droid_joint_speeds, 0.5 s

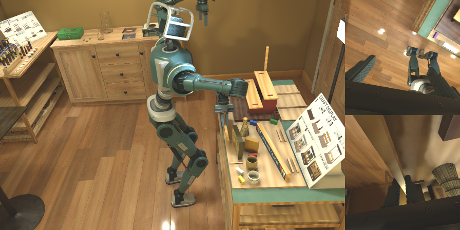R joints 100 45 -134 133 -103 97 13, 261 -310 869, -14 -61 -78, 97 -23 0, 13. L joints -2 132 32 97 137 -107 27, 332 334 1273, 0 0 -100, 0 -100 0, 110. Torso joints 392. Base. Camera -252 -1645 2014, 12 80 -59, 97 -21 -9

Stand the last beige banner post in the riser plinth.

[0.33, 0.06, 0.55, 0.13, 0.55, -0.02, -0.09, 0.93, 0.00, 0.00, 0.00, 0.00, 0.00, 0.00, 0.00, 0.00, 0.000, 0.000, 0.000, 0.000]
